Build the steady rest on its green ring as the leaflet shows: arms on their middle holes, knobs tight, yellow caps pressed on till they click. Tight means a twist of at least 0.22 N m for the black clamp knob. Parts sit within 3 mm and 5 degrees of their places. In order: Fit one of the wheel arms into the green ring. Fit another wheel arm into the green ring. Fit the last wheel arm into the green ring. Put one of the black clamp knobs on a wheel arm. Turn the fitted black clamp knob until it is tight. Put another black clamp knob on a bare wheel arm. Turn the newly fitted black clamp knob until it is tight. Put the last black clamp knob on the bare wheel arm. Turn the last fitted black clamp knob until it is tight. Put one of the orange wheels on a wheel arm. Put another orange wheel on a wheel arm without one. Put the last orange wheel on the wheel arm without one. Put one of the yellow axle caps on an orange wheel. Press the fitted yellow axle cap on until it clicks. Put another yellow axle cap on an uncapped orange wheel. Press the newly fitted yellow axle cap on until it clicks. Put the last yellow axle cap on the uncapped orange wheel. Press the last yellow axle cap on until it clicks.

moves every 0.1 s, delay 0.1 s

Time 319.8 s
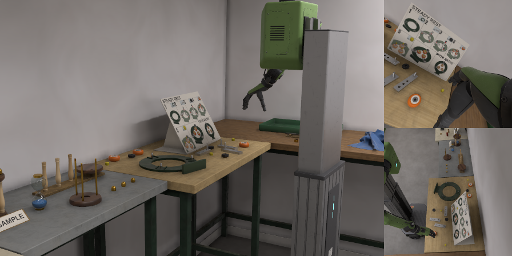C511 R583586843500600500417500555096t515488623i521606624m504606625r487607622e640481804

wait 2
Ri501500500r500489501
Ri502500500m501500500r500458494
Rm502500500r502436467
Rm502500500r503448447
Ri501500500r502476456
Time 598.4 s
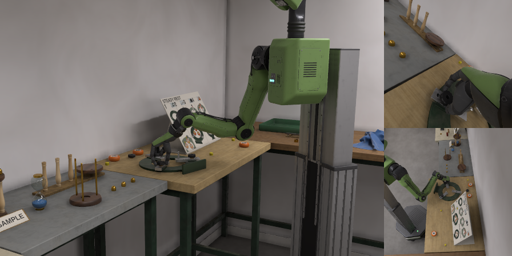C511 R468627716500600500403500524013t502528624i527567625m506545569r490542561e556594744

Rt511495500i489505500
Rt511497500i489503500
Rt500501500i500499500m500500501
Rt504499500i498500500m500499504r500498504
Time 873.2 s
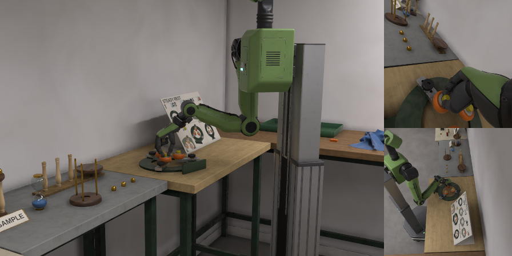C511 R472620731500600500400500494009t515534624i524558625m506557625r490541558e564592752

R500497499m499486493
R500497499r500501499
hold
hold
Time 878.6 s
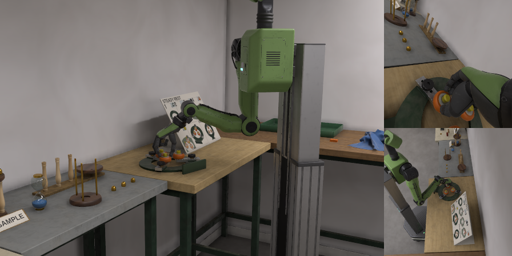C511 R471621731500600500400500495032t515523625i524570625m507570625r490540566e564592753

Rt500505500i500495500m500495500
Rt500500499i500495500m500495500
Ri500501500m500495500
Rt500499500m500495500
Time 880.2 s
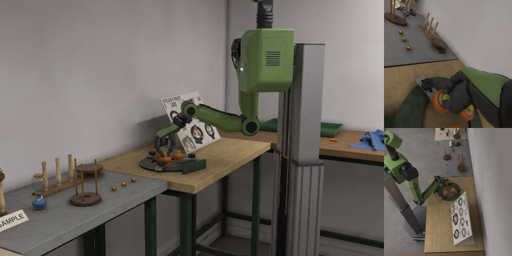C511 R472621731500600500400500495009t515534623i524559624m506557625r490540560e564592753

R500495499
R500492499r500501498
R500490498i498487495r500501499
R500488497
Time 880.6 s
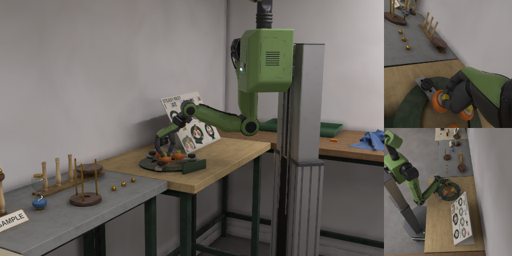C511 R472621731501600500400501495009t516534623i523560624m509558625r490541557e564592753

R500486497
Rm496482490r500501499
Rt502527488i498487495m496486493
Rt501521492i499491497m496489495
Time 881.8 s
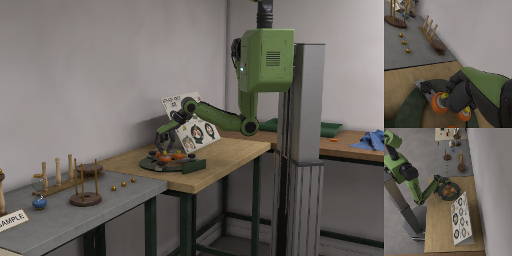C511 R472617731500600500400500495005t516537623i525563626m506553624r490543556e563592753

hold
R500495500t500516494i496487495m500496498
R500490500500501500500t500513495i496488496m500498499
R500488500t500511496i496489496m500499499
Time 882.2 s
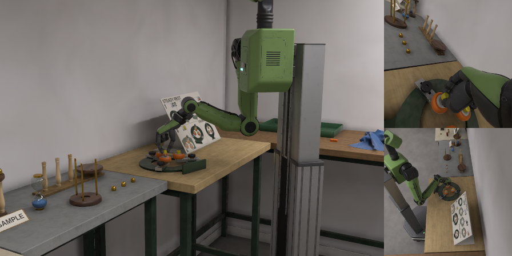C511 R472616731500600500400500495005t516537623i525562626m506553625r490543556e563592753

R500489500t500510497m500499500
Rt499509497i498490496
R500498500m501499500
Rt499509497i498489496
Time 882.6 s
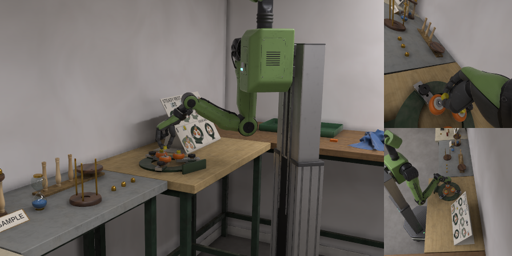C511 R472612731500600500400500496007t515536623i524562626m506553625r490543556e561592753

Ri498490497
Rt499508497m500500499
R500503500
R501507501t499508498
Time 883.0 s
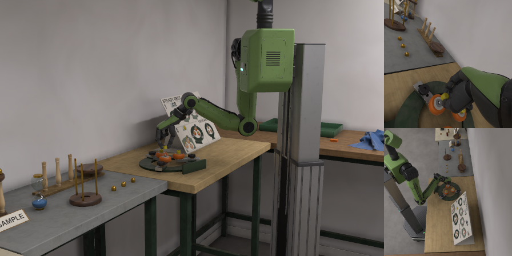C511 R472612731500600500400500496007t515536623i524562625m506553625r490543556e561592753

R501511502
R501512502
R501510502
R500506501
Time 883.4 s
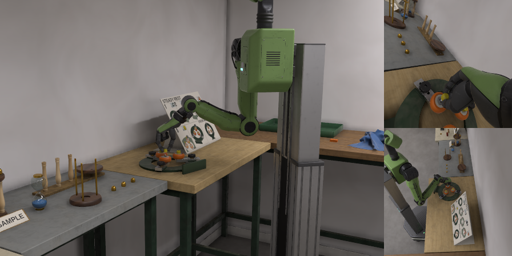C511 R472616731500600500400500496007t515535624i524562625m506554624r490543556e563592753

R500503500
hold
hold
hold
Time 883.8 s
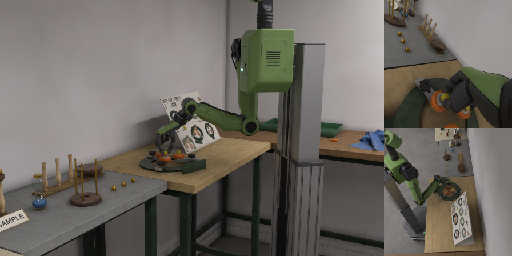C511 R472618732500600500400500496007t514535624i524562625m506554624r490543556e564591754

R500501500t501508497i498491497m500499500
R500504500
R500505500
R500505500
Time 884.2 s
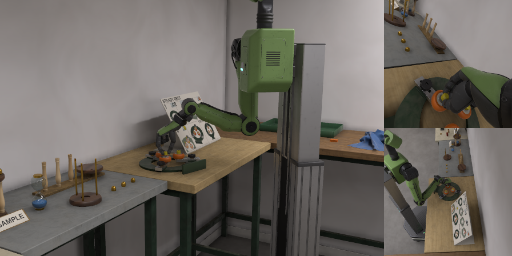C511 R472619732500600500400500496007t514535623i524562625m506553625r490543556e564591754

R500506500
R500505500
Rt501508498
Rt501509497
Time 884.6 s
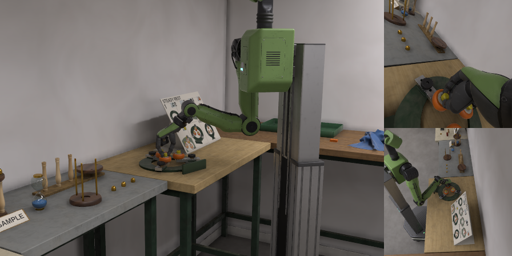C511 R472621732500600500400500496007t515535623i524562625m506553625r490543556e564591754

R500501500
Rt501508498i498492498
Rt501504499i499496499
Rt500499500i500501500
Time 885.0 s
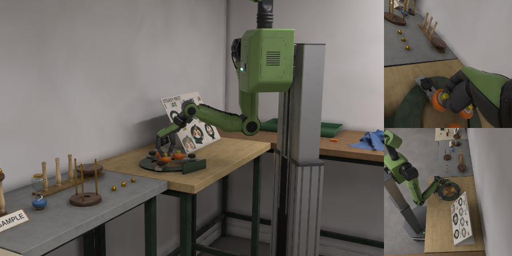C511 R472621732500600500400500496007t515535623i524562625m506553625r490543556e564591754

Rt500498500i500502500m500502500
Rt499497500i500503500m500504500
Rt500496500i500504500m500505500
Rt500493500i500507500m500513501r500499503
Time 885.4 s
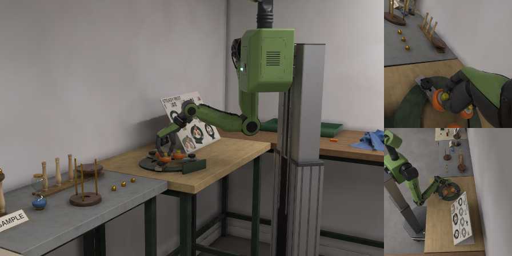C511 R472621732500600500400500496011t515533624i524564625m506555624r490543556e565591754

Rt500492501i499507500m500514501r500499505
Ri499507500m500510500r500499505
Rt500498500m500503500r500499506
Rt500501500r500499505
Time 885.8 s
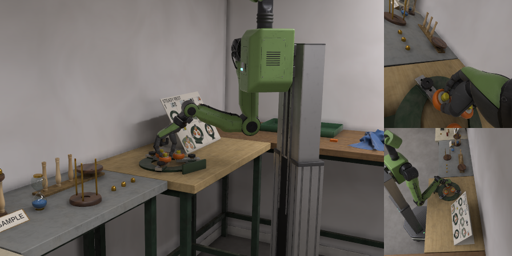C511 R472621732500600500400500496029t515525624i524571625m506569625r490542560e565591754

Ri500498500r500499504
Ri500495500m501499500r500499503
Rm501499501
Rt500502500i500501500m501500500
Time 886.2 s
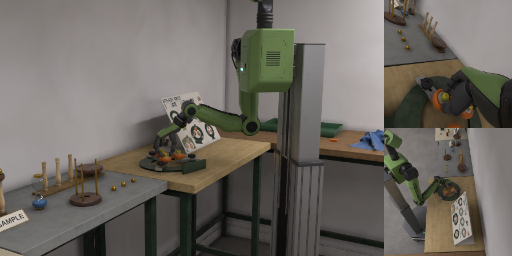C511 R472621732500600500400500496027t515526624i524570625m506567625r490540566e565591754

Rt501507498i500499499m500498499r500500499
R501500500t500499500i500498500m499500500r500501500
R500494500r500501500
R500489499i500497501m500501501r500500501
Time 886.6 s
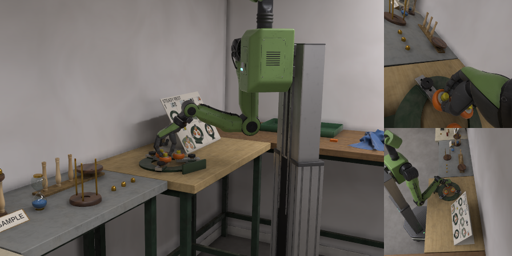C511 R472621732500600500400500496024t515529624i524569625m506567625r490541566e565591754

R499488498i500499500
R499490496
R499494497
hold
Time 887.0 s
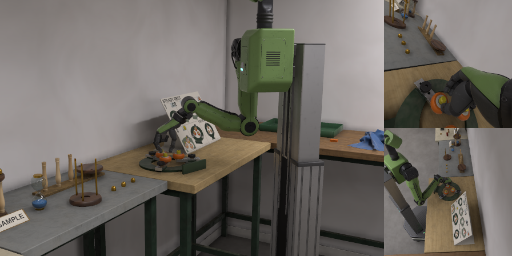C511 R472616731500600500400500496026t515526624i524567625m506567625r490540567e563592753

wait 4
R499500499
hold
R499500500
hold
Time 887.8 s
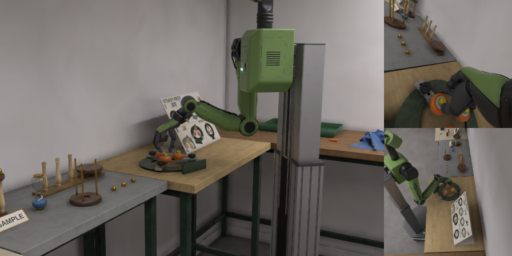C511 R471616731500600500400500496026t515526624i524567625m506567625r490540567e562592753

hold
Rt500504500i500496500m500496500
Rt500505500m500495500
Ri500496500m500495500
Rt500504500i500495500m500495500
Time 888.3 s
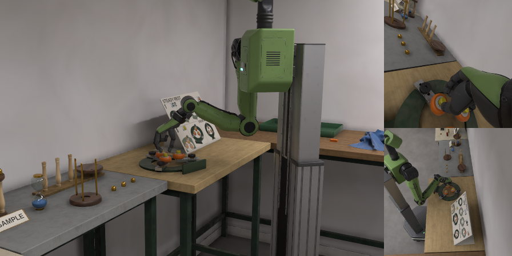C511 R471616731500600500400500496019t515530624i524564625m506564625r490540567e562592753

Rt500504500m500495500
Rt500504500i500495500m500495500
Rt500504500i500495500m500494500
Rt500504500i500495500m500494500
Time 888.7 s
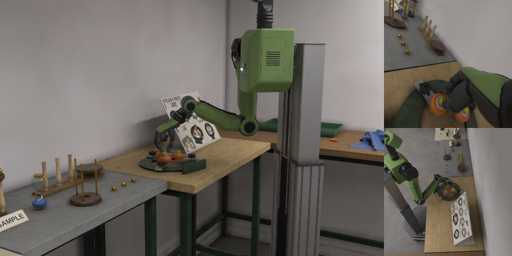C511 R471616731500600500400500496009t515534624i524559625m506558626r490540567e562592753

Rt500504500i500495500m500494500
Rt500504500i500495500
Rt500504500i500495500
Rt500504500
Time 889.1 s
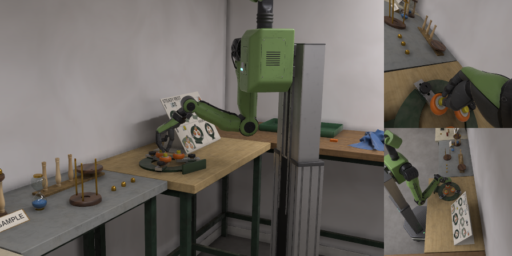C511 R471616731500600500400500496000t515539624i524553626m506551626r490540567e562592753

Rt500501499i500499499m500499499
Rt500505498i499496498m500497498r500500498
Rt501510496i498494498m499494497r500500497
Rt501514495i498493498m499493497r500500497
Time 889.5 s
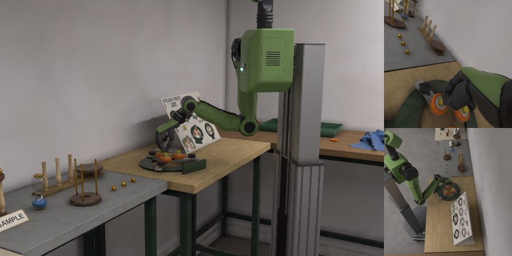C511 R471616731500600500400500496000t515541624i524550625m507550625r490540566e562592753

R497501500t501506499i499497499m500497499r500500497
R495502501t501503500i500499500m500499500r500500497
R496503501r500500497
R499505501t500503499r500501498
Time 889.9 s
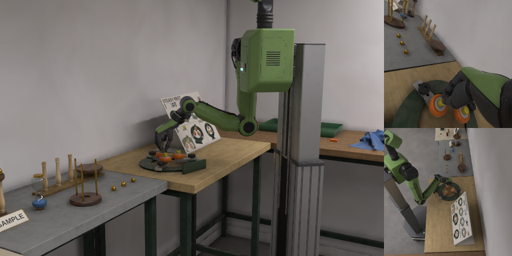C511 R470616731500600500400500496000t515541624i524550626m506550625r490540562e561592753

R500505500m500499499
R501507501t500506498i499497499m500497499r500500501
R500509501t501512496i498494497m500495497r500501500
R500510502t502513495i498493497m499494496r500501498
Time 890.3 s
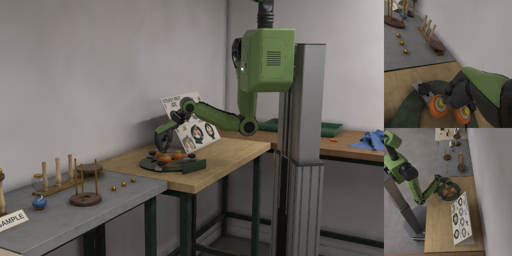C511 R470617731499600500400499496000t515542624i524550626m506550625r490541561e561592753

Rt501512496i498494498m499495497
R499509502t502513495i498494497m499494497r500501497
Rr500501497
Rt502512495i499494497m500495497
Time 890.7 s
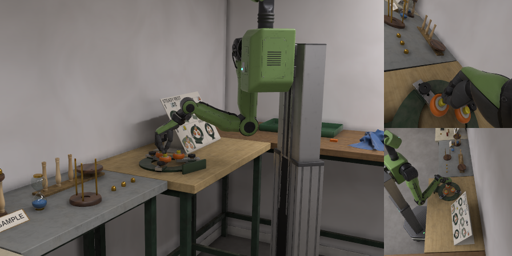C511 R470617731499600500400499496000t515543624i523549625m506549625r490543558e561592753

R499507502t502511495i499495498
R500496502500501499500t501499499i501506501m500507501r500499502
R503481502t501476502i503525503m500524503r500499505
R511463502500502500500t500461502i502535502m500536503r500496507
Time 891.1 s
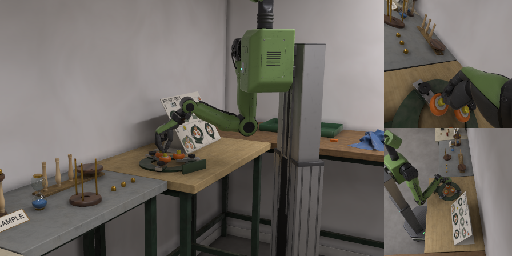C511 R470616731500600500400500497000t515543623i524552625m506553625r490543557e561592753

R521456502t500462501i500534500m500535500r500498507
R523461502500501500500i498521498m500521498r500499505
R519472502500501500500
R509486502i499503499
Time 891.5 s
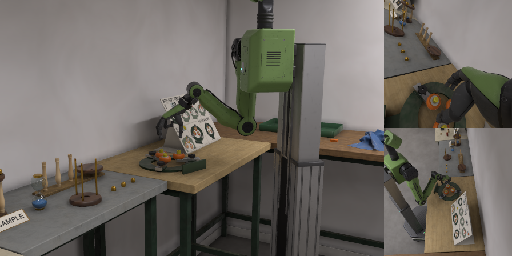C511 R478599732499600500400499499071t515504625i525589626m506590626r490540565e560592754

R502496501t499500500m500500499r500500501
R500500500500500499500t500501500
Rt500501500
hold
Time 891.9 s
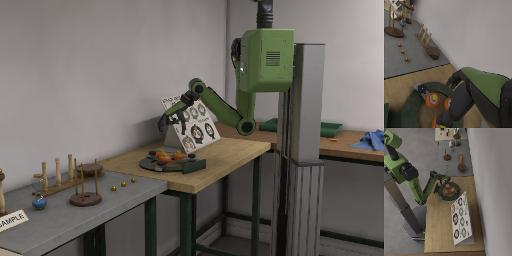C511 R480597733500600500400500499073t515503624i524591626m506591625r490540566e560591755

hold
hold
hold
hold
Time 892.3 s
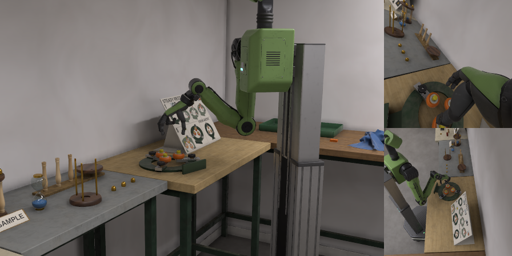C511 R480597733500600500400500499073t515503624i524591626m506591625r490540566e559591755

hold
hold
hold
hold
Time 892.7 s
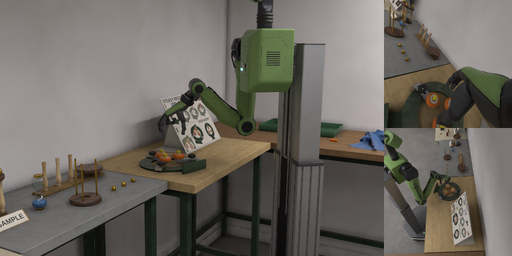C511 R480597732500600500400500499073t515503624i524591626m506591625r490540566e559591755

done
